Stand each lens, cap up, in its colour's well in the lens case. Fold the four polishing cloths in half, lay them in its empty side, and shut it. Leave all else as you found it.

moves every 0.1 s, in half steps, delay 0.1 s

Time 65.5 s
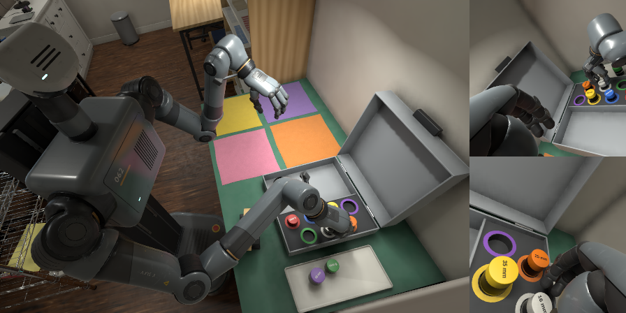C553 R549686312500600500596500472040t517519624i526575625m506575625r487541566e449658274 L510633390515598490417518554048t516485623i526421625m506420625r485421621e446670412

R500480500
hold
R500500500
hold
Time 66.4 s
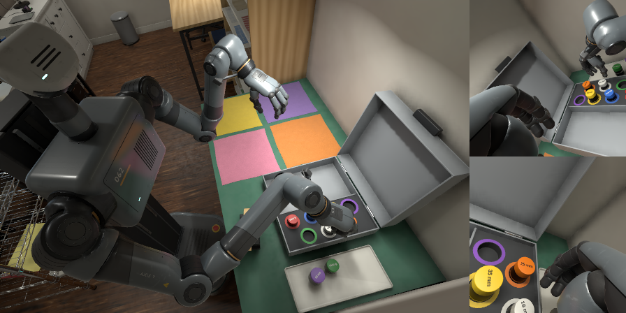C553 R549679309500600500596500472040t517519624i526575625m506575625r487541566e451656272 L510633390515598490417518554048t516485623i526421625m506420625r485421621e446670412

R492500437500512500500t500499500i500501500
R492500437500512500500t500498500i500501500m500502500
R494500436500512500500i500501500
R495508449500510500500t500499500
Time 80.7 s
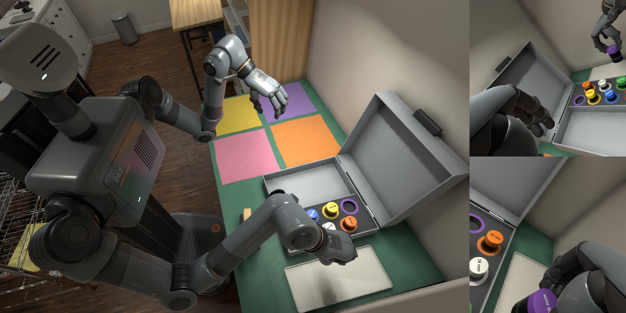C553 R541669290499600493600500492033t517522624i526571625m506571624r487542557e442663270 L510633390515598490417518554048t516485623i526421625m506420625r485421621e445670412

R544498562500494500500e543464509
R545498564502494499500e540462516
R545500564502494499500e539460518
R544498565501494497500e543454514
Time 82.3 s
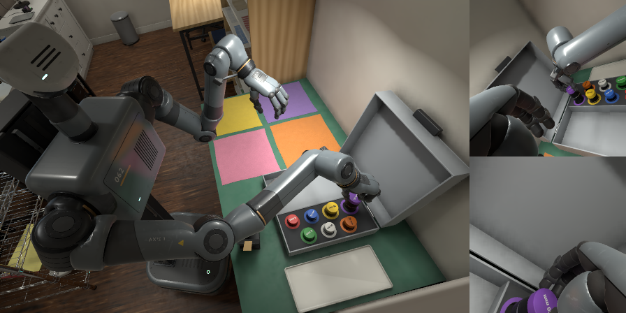C553 R572678332500600493600500504033t517522624i526571625m506571624r487542557e468633291 L510633390515598490417518554048t516485623i526421625m506420625r485421621e446670412

hold
hold
Rt500513497r500501500
hold
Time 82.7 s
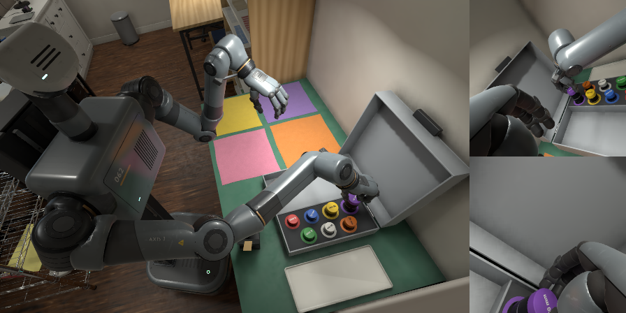C553 R572680332500600493600500504033t517522624i526571625m506571624r487542557e467633291 L510633390515598490417518554048t516485623i526421625m506420625r485421621e446670412

R500502500
R501506497
R499510498
R499512498
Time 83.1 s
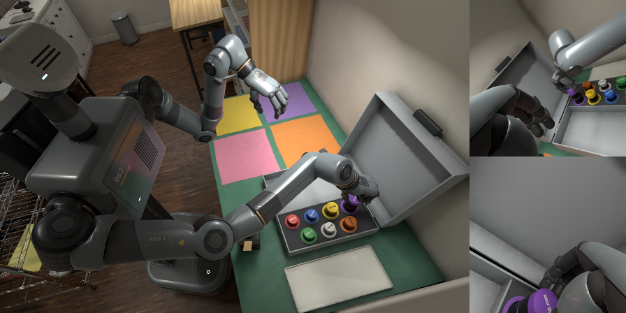C553 R572681332500600493600500504033t516522624i526570625m506572624r486543557e467633291 L510633390515598490417518554048t516485623i526421625m506420625r485421621e446670412

R500512500
R500512500
R500514500
R500514500
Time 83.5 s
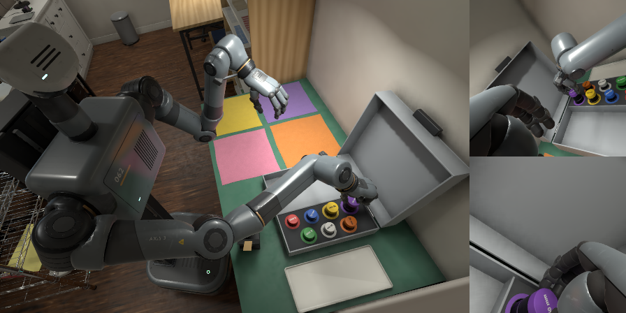C553 R572683332500600493600500504033t516522624i526570625m506572624r486543557e467634292 L510633390515598490417518554048t516485623i526421625m506420625r485421621e446670412

R500510500
R500506500
hold
hold
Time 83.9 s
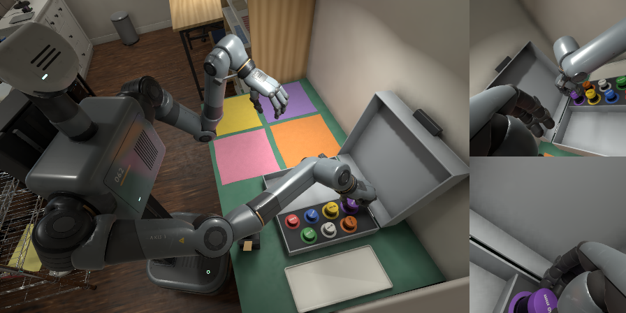C553 R572686332500600493600500504033t516522624i526570625m506572624r486543557e467634293 L510633390515598490417518554048t516485623i526421625m506420625r485421621e446670412

hold
Rt501506499i500497499m500497499
Rt500501500i500499500m500499500
Rt500499500i500501500m500501500
Rt500499500i500502500m500502500
Rt500498500i500503500m500503500
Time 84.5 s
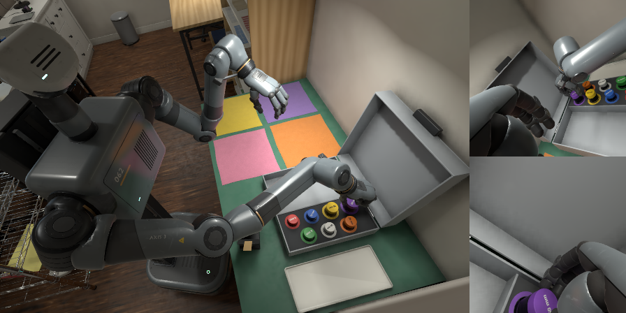C553 R572686332500600493600500504035t516520624i526571625m506572625r486543557e467634293 L510633390515598490417518554048t516485623i526421625m506420625r485421621e446670412

Rt500498500i500503500m500503500
Rt500494500i501507500m500505500r500499504
Rt501496500i501505500r500499505
Rr500499505
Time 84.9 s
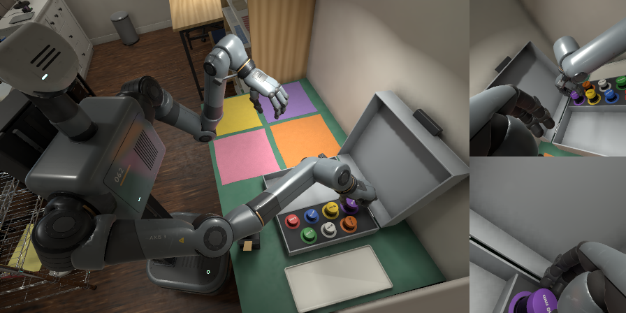C553 R572686332500600493600500504042t516517624i526575625m506576625r486543557e467634293 L510633390515598490417518554048t516485623i526421625m506420625r485421621e446670412

R498500501r500499505
R498496501r500499505
R500490500r500499504
R500480500
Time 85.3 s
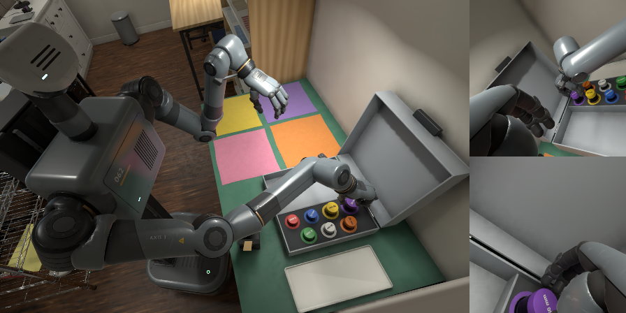C553 R572686332500600493600500504048t517515624i526579625m506579625r487541563e467634293 L510633390515598490417518554048t516485623i526421625m506420625r485421621e446670412

R500470500
R499458498
R499448498
R500456500
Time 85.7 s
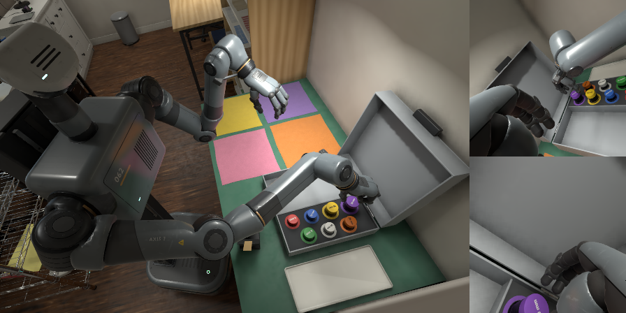C553 R572680332500600493600500504048t517514624i526579625m506579625r487540566e467633291 L510633390515598490417518554048t516485623i526421625m506420625r485421621e446670412

hold
R500496500
hold
hold
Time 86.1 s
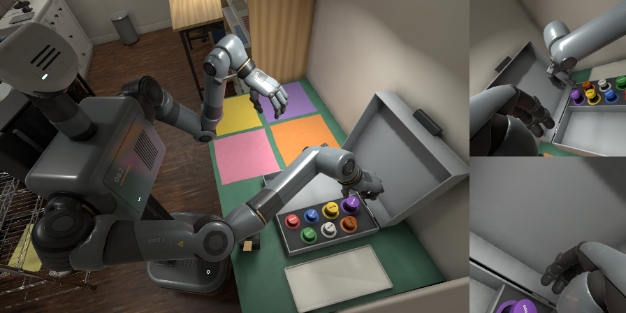C553 R572674332500600493600500504048t517514624i526579625m506579625r487540566e468632290 L510633390515598490417518554048t516485623i526421625m506420625r485421621e446670412

R500496500 L500496500
R500484500e501482497 L500484500e502484499
R498470501e501466497 L500468500e499468498
R499456498e501456497 L499456498e502456499
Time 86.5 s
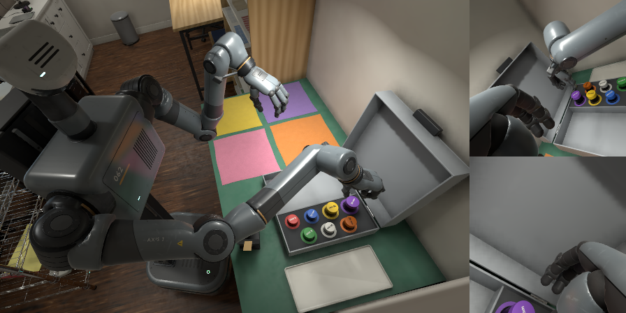C553 R572672332500600493600500504048t517514624i526579625m506579625r487540566e468630290 L510632390515598490417518554048t516485623i526421625m506420625r485421621e446668412

R499448498e502454499 L497448499e510452501
R500448500e502456499 L498450501e509454504
R500458500e500460500 L500458500e502458503
R500462500e500460500 L500462500e500460500
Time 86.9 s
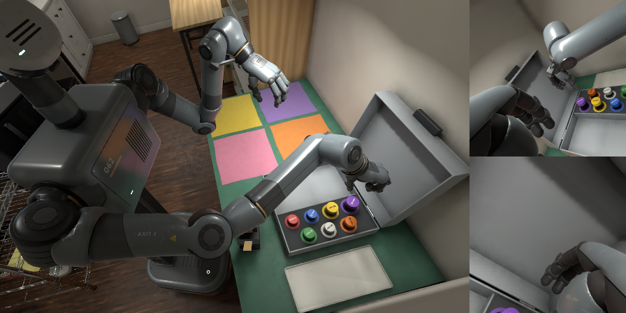C553 R572660332500600493600500504048t517514624i526579625m506579625r487540566e468620290 L509620390515598490417518554048t516485623i526421625m506420625r485421621e447658412

R500462500e500460500 L500462500e500460500
R499460498e500460500 L500460500e500460500
R499462498e498462501 L500462500e499460498
R500470500e499464503 L500470500e489466497
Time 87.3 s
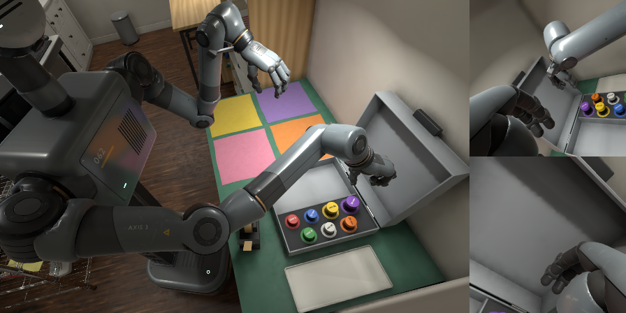C553 R572653332500600493600500504048t517514624i526579625m506579625r487540566e468612290 L510612390515598490417518554048t516485623i526421625m506420625r485421621e447649412

R498484501e499474503 L500486500e487478498
R498496501
hold
L500498500
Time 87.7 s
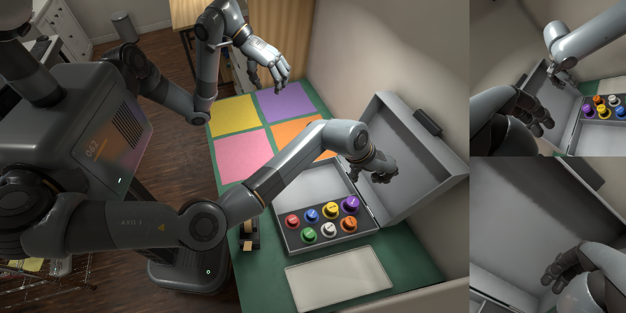C553 R571649332500600493600500504048t517514624i526579625m506579625r487540566e468606290 L510609390515598490418518554048t516485623i526421625m506420625r485421621e445645412

R502498499
hold
R481500500501494502500
R457500498503484501500
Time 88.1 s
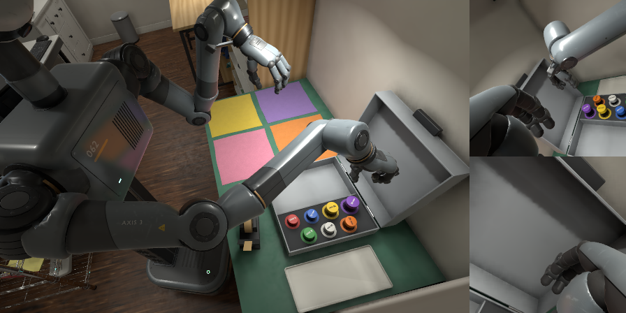C553 R571649332500600493600500504048t517514624i526579625m506579625r487540566e468606290 L510608390515598490417518554048t516485623i526421625m506420625r485421621e446645412

R443502495505478501500e479542426
R440502494507478500500
R441502498507478503500
R438502502507476503500
